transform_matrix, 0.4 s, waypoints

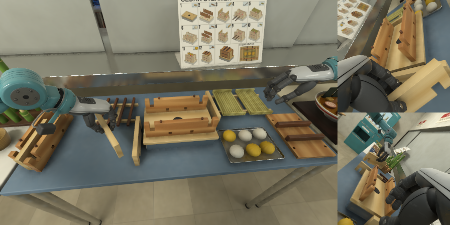R 501 -378 208, 8 40 -91, 18 90 40, 23, tips 15 28 124, 24 66 125, 6 66 125. L 495 169 131, 0 0 -100, -56 83 0, 11, tips 15 -33 124, 24 -59 126, 6 -60 125. Base. Head -5 45. Camera 177 -7 496, 71 -7 -70, -9 -100 0
right matrix: -0.981 0.176 0.084 0.501 0.195 0.897 0.396 -0.378 -0.006 0.405 -0.914 0.208; gripper: 0.023; thumb: 0.015 0.028 0.124; index: 0.024 0.066 0.125; middle: 0.006 0.066 0.125
left matrix: -0.826 -0.564 0.003 0.495 -0.564 0.826 -0.003 0.169 -0.001 -0.004 -1.000 0.131; gripper: 0.011; thumb: 0.015 -0.033 0.124; index: 0.024 -0.059 0.126; middle: 0.006 -0.060 0.125
base: 0.000 0.000 0.000
head: -0.095 0.778

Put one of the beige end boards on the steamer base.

right matrix: -0.981 0.176 0.084 0.502 0.195 0.897 0.396 -0.378 -0.005 0.405 -0.914 0.208; thumb: 0.015 0.027 0.124; middle: 0.006 0.066 0.126
left matrix: -0.957 -0.291 -0.001 0.532 -0.291 0.957 -0.012 0.092 0.004 -0.011 -1.000 0.195; gripper: 0.000; thumb: 0.016 -0.047 0.120; index: 0.023 -0.051 0.124; middle: 0.006 -0.054 0.122
head: -0.096 0.779
